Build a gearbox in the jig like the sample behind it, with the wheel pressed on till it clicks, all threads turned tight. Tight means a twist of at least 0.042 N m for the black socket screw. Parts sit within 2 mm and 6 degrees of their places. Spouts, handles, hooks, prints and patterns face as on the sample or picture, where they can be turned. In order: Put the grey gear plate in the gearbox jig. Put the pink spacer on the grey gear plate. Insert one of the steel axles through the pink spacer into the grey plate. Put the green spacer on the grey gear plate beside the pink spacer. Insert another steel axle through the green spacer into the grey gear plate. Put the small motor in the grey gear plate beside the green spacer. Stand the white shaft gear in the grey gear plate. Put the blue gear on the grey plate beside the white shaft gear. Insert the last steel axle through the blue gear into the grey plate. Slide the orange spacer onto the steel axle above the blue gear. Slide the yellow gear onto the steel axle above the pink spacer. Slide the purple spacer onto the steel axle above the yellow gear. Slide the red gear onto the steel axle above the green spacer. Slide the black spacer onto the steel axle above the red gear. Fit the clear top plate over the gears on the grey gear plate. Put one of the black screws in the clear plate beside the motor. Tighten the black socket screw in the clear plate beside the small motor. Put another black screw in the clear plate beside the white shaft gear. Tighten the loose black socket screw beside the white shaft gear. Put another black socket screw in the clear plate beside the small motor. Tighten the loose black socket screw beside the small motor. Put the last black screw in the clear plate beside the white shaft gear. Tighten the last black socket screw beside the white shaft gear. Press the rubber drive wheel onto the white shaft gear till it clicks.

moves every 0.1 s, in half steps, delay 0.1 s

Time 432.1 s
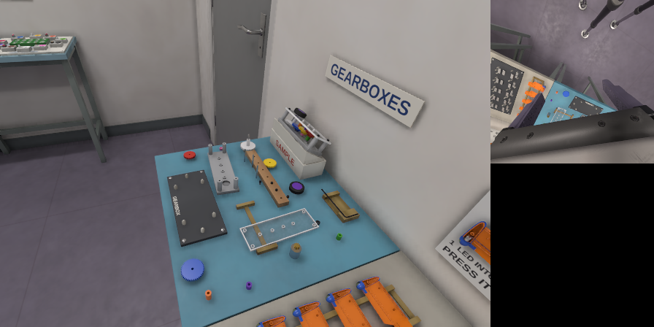C539 R451538281500600500411500546110e410485362

hold
B502498500
B505492500
B511483500
B516474500
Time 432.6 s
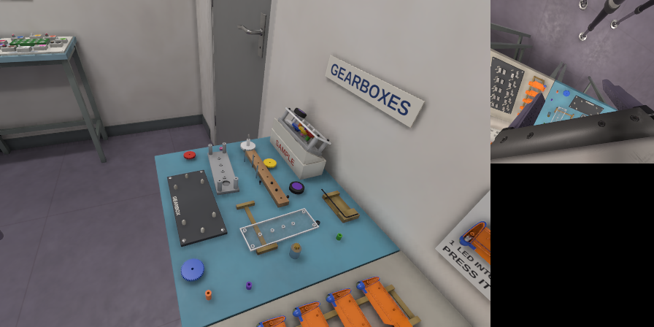C539 R454537282500600500411500546110e414485363

B521467500
B524462500
B526460500
B526460500
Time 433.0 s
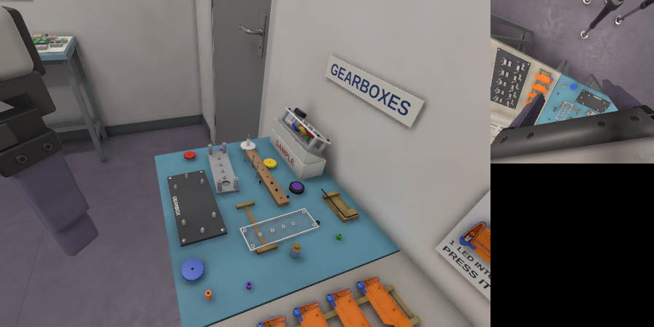C539 R471538283500600500411500546110e431485364

B525462500
B522466500
B518471500
B513479500
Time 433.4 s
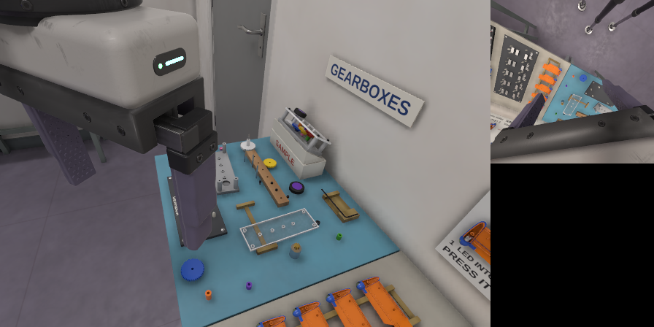C539 R489538285500600500411500546110e448485366

B508487500
hold
hold
hold
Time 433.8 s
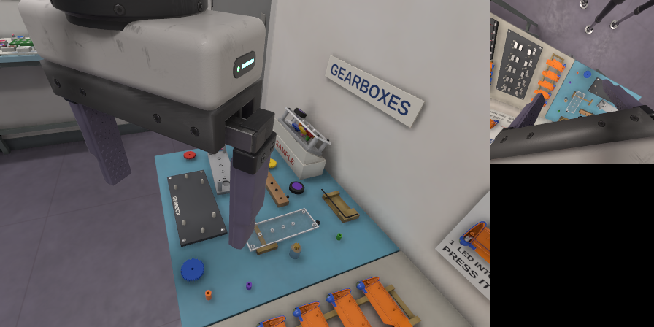C539 R492538285500600500411500546110e452485366

hold
hold
hold
hold
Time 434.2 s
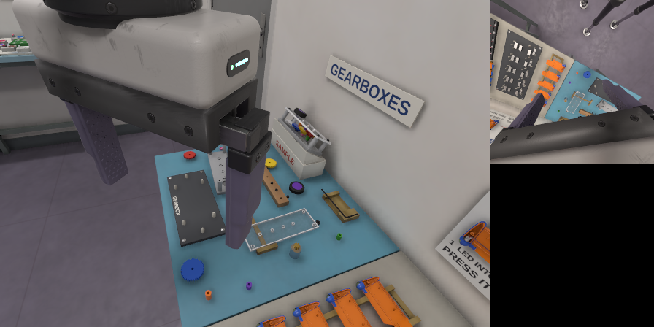C539 R492538285500600500411500546110e452485366

R500490506e500506503
R501484514500496500460e496510510
R501492537500490500460e484514526
R502510562500486500460e468516544
R503534585500482500500
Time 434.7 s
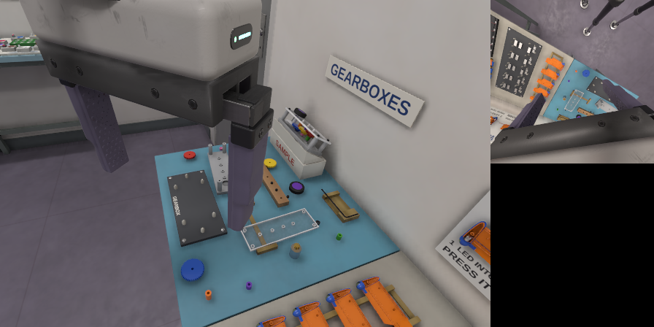C539 R492536290500600500409500542110e449488371

R502552595500480500500
R503562600500478500467
R504562599500478500500
R502564598500478500500
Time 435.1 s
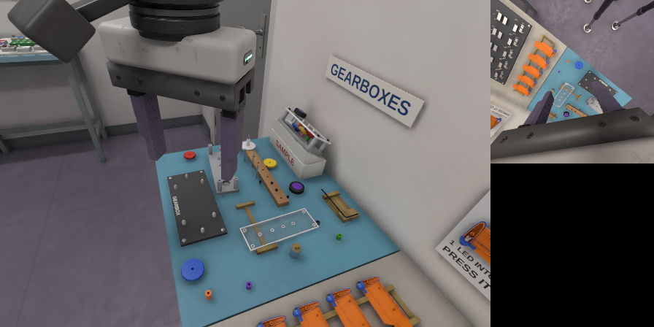C539 R493547309500600500404500529070e437494383

R502564598500478500500
R502564598500478500500
R504562599501478501500
R504564599501478501500
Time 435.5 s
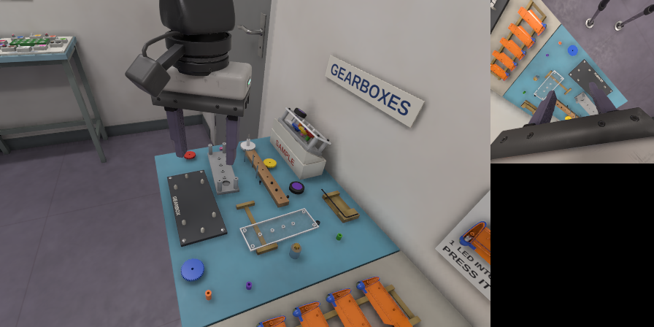C539 R493560329500600499401500514063e425502392

R502564598501478499500
R504564596501478499500
R504562596500478500500
R505564597500478500500
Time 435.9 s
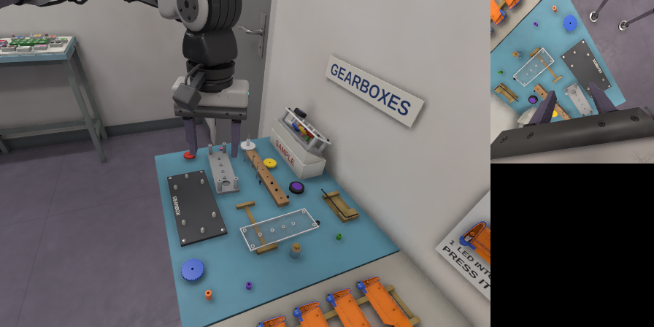C539 R494573349500600500400500498063e416509397

R504564599500478500500
R502564598501480499500
R502562592501480499500
R503556579500482500500
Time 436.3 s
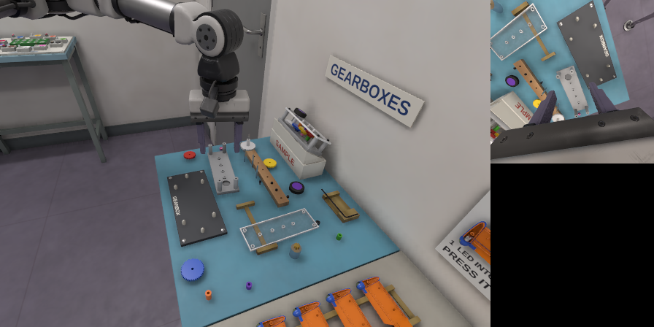C539 R495586369500600500401500483063e409516399

R502548562500486500500
R502538540501492501500
R502524521503496500500
R502512507501498499500
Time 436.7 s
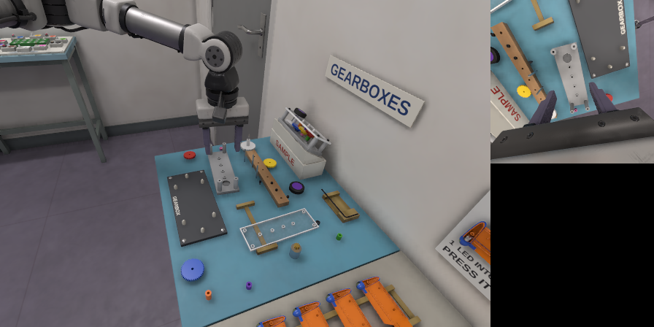C539 R495595381499600500403499475063e408520400

hold
hold
hold
R500500500
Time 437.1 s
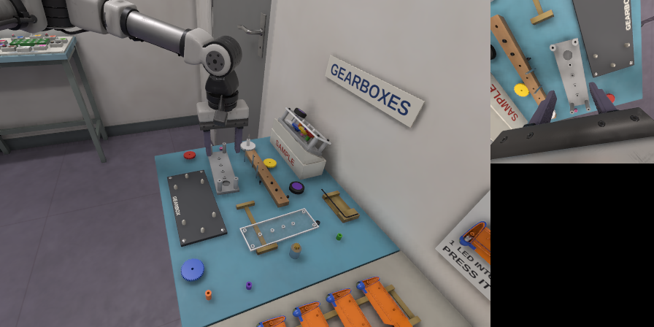C539 R495596381500600500403500474063e408520400

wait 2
R498508493
R495518487
R497536489
R498548496
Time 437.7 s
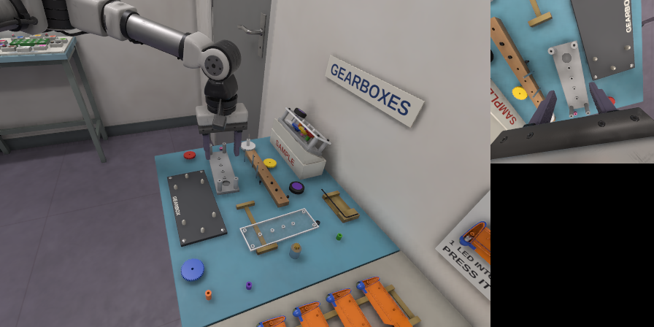C539 R495599379500600500403500474063e408522400

R500554500
R500548500
R500534500
R500520500
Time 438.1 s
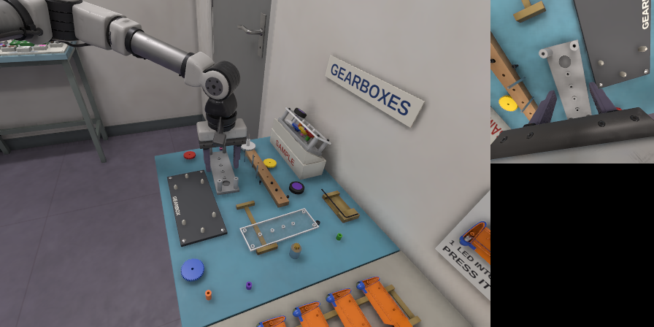C539 R495609379500600500403500474063e409527400

R500510500
hold
R500500500
R500500500500500500487
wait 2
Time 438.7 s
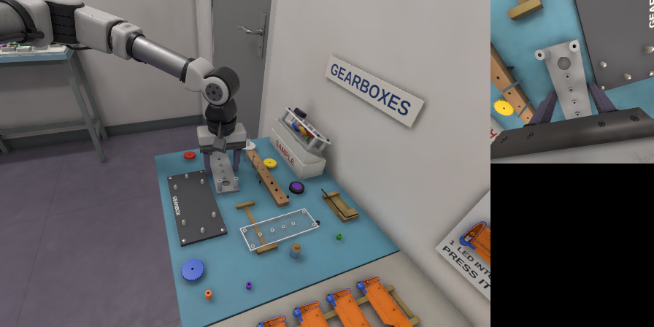C539 R495610379500600500403500474063e409528400

hold
hold
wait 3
R500486500
R498474496
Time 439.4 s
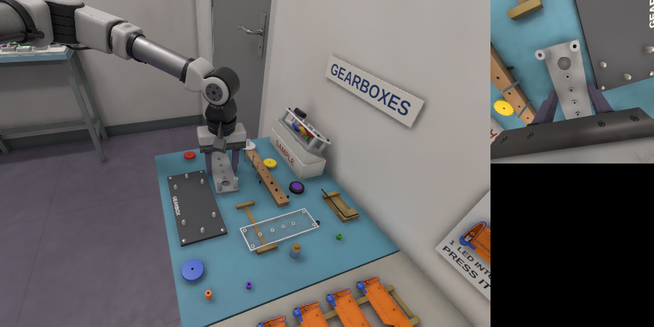C539 R495610379500600500403500474056e409527400

R491464483500498500500
R482464464501496501500
R471468440500494500500
R463478419500492500500
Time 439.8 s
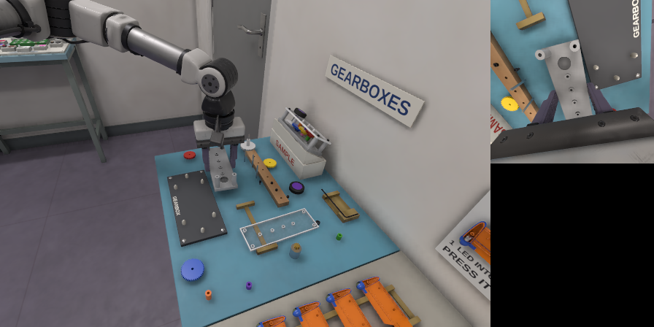C539 R492603375500600501404500472056e408523400

R457492411500492500500
R458500415499492501500
R465504429499492501500
R474506443499494501500
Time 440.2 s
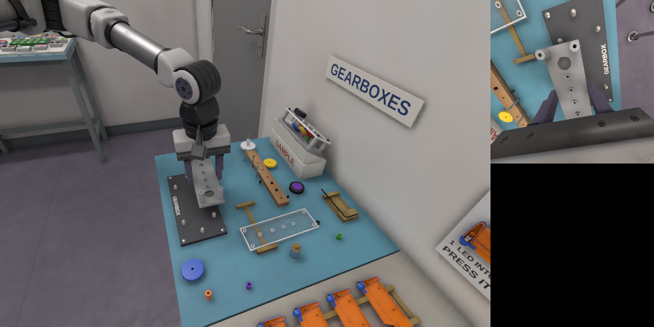C539 R484602357500600501406500467056e407522400

R483510462500496500500
R491510478e501516501
Re499512501
R499502499
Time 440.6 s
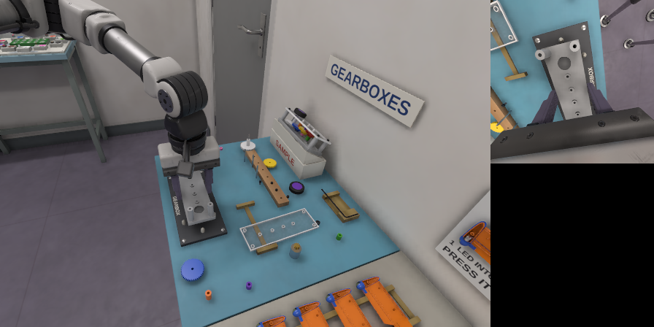C539 R481604350500600501407500464056e408524400

hold
hold
R500500500
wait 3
R500502500
R500504500
